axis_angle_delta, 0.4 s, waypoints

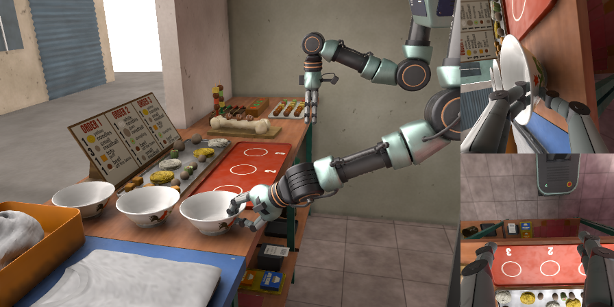R 390 -223 1041, 0 0 -100, 0 100 0, 126, tips 0 -75 146, 12 74 147, -12 74 147. L 538 260 891, 76 -28 -59, -55 20 -81, 0, tips 0 9 144, 12 -6 146, -12 -6 146. Base. Camera 283 1120 1380, 27 -90 -33, -96 -27 -5

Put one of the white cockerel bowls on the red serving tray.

right position: 0.0 -0.1 0.0; rotation: 0.36 -0.93 -0.01 0.1
left position: 0.0 0.0 0.8; rotation: 0.05 0.72 0.69 0.6; thumb: 0.0 -2.2 -1.3; index: 0.0 1.8 -1.0; middle: 0.0 1.7 -0.9
